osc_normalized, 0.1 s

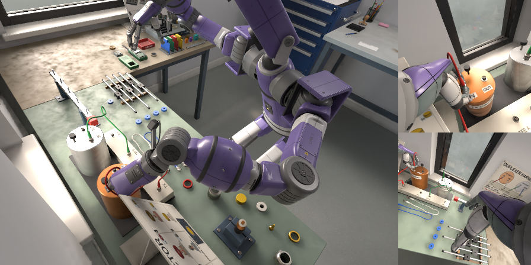R 472 -291 315, -2 14 -99, 99 14 0, 96, tips 15 -12 123, 21 106 124, 4 106 125, -13 107 122. L 696 154 151, 7 -32 -95, -98 -19 0, 1, tips 22 -35 107, 19 -59 108, 7 -43 65, -10 -41 57. Base. Camera 713 503 720, -38 -57 -73, -88 45 11

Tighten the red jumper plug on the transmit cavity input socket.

[0.000, 0.000, 0.000, 0.000, 0.000, 0.000, -1.00, 0.000, 0.000, 0.000, 0.000, 0.000, 0.000, 0.000, 0.000, 0.000, 0.000, 0.000, 0.000, 0.001, 0.003, 0.000, 0.000, 0.000, 0.000, 1.00, 0.000, 0.000, 0.000, 0.000, 0.000, 0.000, 0.000, 0.000, 0.000, 0.000, 0.000, 0.000, 0.000, 0.000, 0.000]
